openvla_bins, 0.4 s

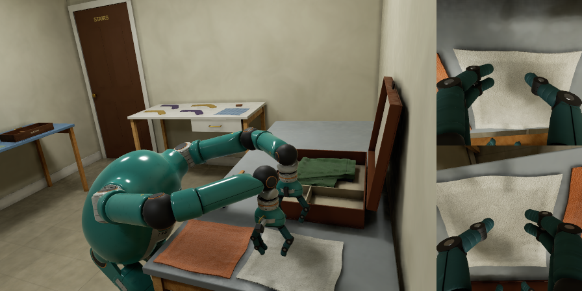R 165 313 963, 14 95 29, -88 -2 48, 45, tips 0 -32 145, 12 31 147, -12 31 147. L 258 252 1123, 14 94 30, 87 2 -49, 46, tips 0 32 145, 12 -31 147, -12 -30 146. Base. Camera 1506, -10 -94 -31

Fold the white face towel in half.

152 163 114 131 119 134 93 128 128 128 128 128 128 128 128 128 145 165 116 131 119 134 93 128 128 128 128 128 128 128 128 128 128 128 128
